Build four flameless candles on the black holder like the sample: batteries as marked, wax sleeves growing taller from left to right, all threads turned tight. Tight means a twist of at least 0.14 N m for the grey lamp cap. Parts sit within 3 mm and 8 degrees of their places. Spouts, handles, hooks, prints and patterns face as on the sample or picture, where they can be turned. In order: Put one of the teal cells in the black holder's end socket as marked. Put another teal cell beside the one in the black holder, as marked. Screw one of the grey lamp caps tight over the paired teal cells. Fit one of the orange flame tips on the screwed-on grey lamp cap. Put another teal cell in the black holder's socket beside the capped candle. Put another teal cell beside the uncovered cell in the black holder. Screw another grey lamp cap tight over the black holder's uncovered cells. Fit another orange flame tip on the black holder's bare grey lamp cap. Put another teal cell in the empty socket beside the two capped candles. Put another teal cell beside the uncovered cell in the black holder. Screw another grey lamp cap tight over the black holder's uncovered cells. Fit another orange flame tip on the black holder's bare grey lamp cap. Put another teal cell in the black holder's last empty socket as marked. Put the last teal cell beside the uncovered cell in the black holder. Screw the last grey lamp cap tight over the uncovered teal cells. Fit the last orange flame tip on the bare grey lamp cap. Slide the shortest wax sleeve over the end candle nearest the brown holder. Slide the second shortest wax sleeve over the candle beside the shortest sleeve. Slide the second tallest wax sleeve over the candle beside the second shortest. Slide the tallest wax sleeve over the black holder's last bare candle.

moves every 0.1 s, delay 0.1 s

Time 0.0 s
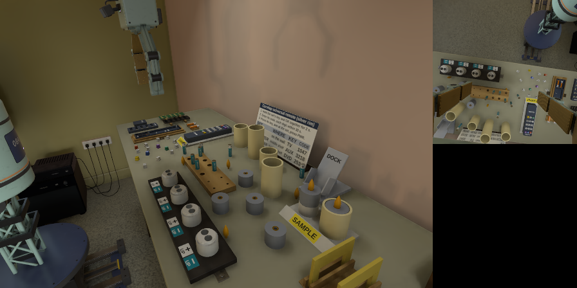C525 R449536427500600500456500590176e365370441

hold
B504500500
B515500500
B530500500
B542500500
B551500500
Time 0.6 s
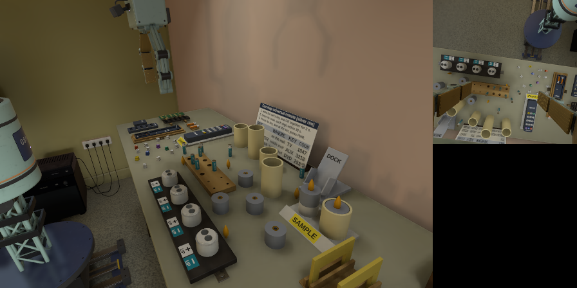C525 R457536431501600500456500590176e370370443

B554500500
B553499500
B546499500
B537500500
B524501501
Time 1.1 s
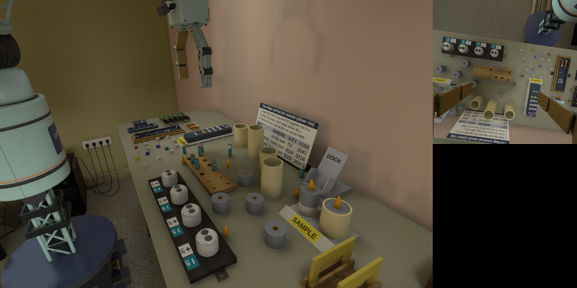C525 R482536443500600500456500590176e395370455

hold
hold
hold
hold
hold
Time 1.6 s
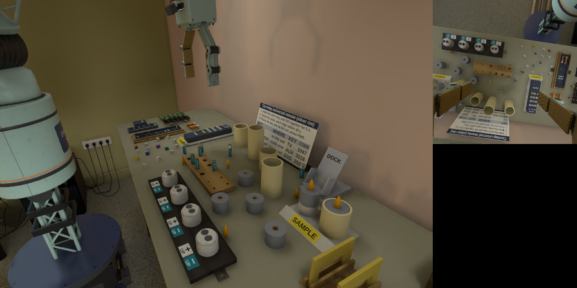C525 R485536445500600500456500590176e401370458

hold
R499507501500497500460
R498517501500493500460
R497531502500492500460
R495542504500492500460
R495548505500492499460
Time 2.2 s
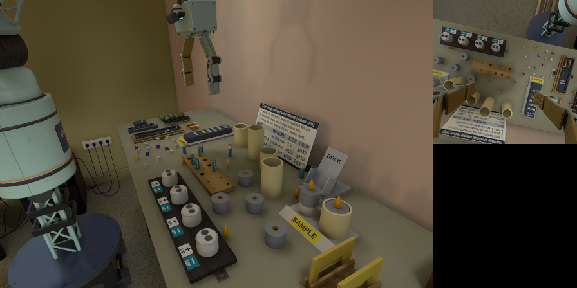C525 R484544445500600500449500586155e405373458

R494550504500492499460
R494551504500492499460
R494550504500492499460
R495544504500492499460
R496536503500492500460
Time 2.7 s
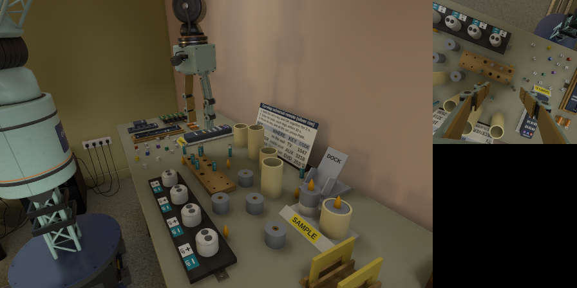C525 R482572448500600500436500577083e420387457

R497525502500494500462
R499514501500496499500
R500505500
hold
hold
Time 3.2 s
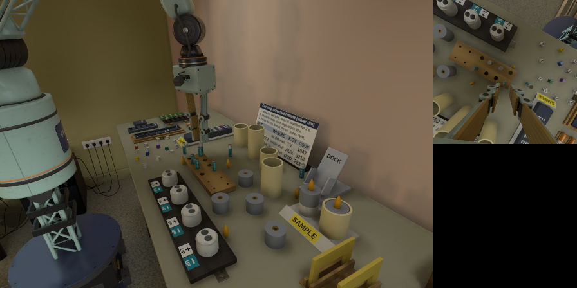C525 R480584449500600500429500570031e427394456

hold
hold
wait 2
R499505500
R499511500
R500518500
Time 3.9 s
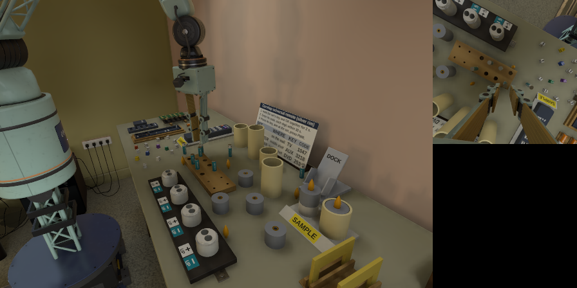C525 R480585448500600500429500570031e428394456

R500520500
R500516500
R499510501500500500500
R500504501
hold
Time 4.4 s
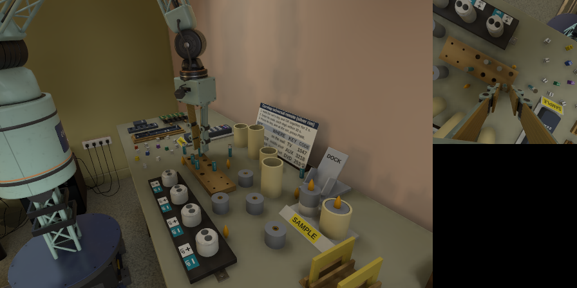C525 R480593449500600500429500570031e433400455

hold
R500500499500500500481
hold
R500500500
hold
hold
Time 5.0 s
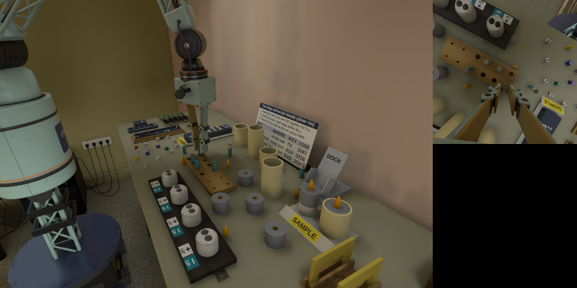C525 R480593448500600500429500570023e433401455

hold
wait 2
R500493500500498500500
R500485499500496500500
R498474497500492500500
R496467492500488500500
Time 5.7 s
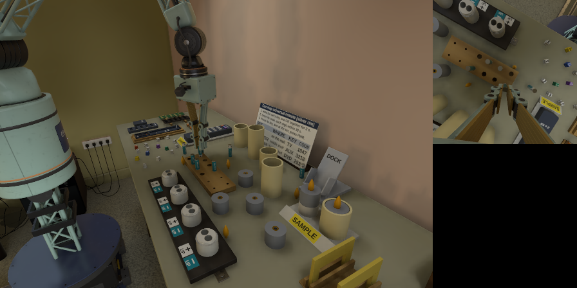C525 R480590448500600500427500568013e431398456

R491467482500485500500
R487473472500485501500
R483484464500485501500
R482492461500485501500
R480500459500485501500
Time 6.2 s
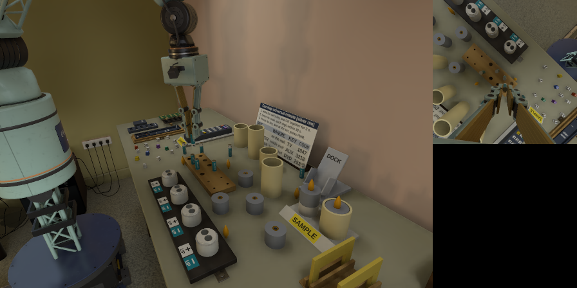C525 R475576439501600500413501549013e419387449

R480504459500485501500
R481506460499485501500
R482507461499485501500
R484508466499486501500
R486508473498486500500
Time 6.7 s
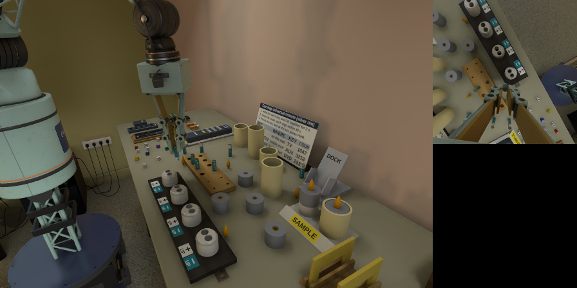C525 R463577415500600502402500518013e414387433

R491508483498488500500
R495506491498492501500
R498504496
R500501500499499500500
hold
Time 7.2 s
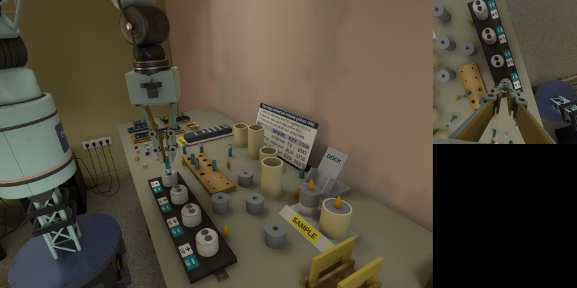C525 R459580407500600501400500500013e414389426

R500500500
hold
R500502499
R500504500
R500505500
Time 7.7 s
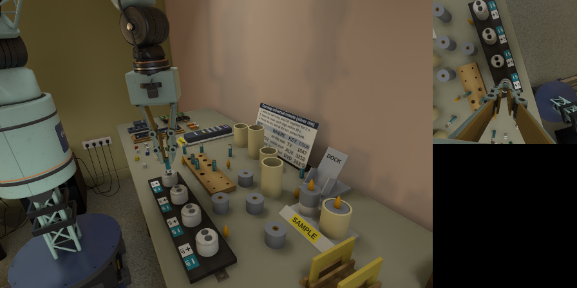C525 R459581407500600500400500500013e414389426

R500505500
R500505500
R500506500
R500506500
R500506500
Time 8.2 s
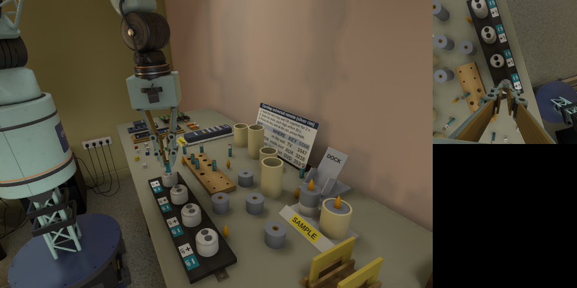C525 R459584407500600500400500500013e416391426

R500505500
R500505500
R500506500
R500506500
R500505500
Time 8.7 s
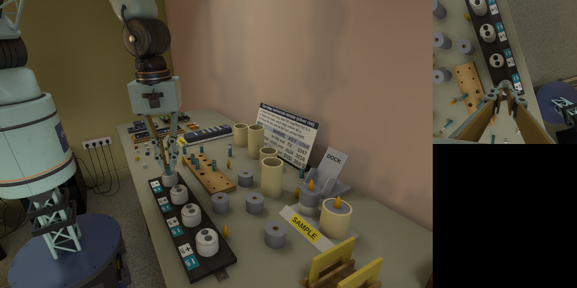C525 R459587407500600500400500500013e418393425

R500505500
R500506500
R500505500500500500512
hold
hold
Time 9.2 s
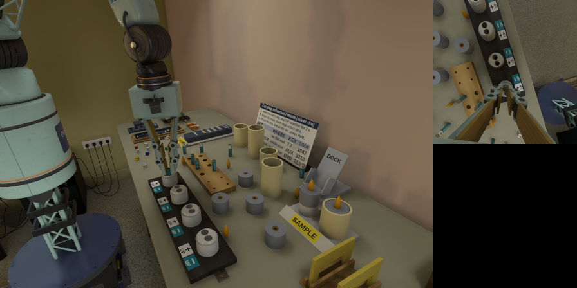C525 R459590407500600500400500500013e419395424

R500500500
hold
hold
R500494500
R500486502500499500505
R500479512500498500500
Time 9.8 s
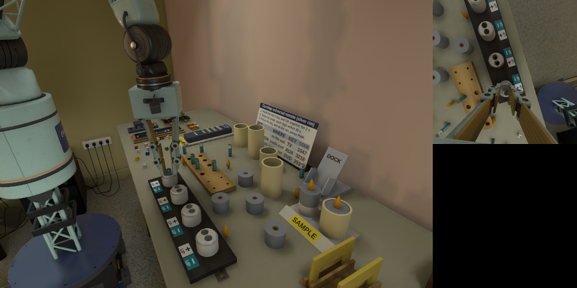C525 R459589407500600500400500500025e419395424

R501476523500496500500
R502482536500495501500
R501492545500496501500
R502500549500496501500
R501501550501495500500
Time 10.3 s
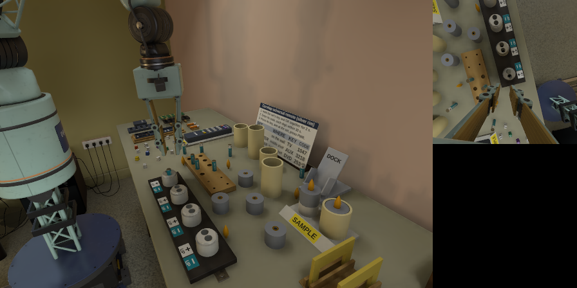C525 R460580419500600499400500494030e416387437

R501503550502495500500
R502504549502495500500
R502505548501495500500
R501505547501496500500
R501506541502496500500
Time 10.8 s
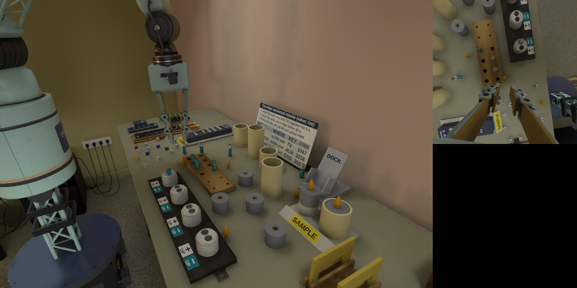C525 R461581448500600498401500484030e420386456

R501508532502496500500
R501508520502496501500
R500507511
R500504504502499500500
hold
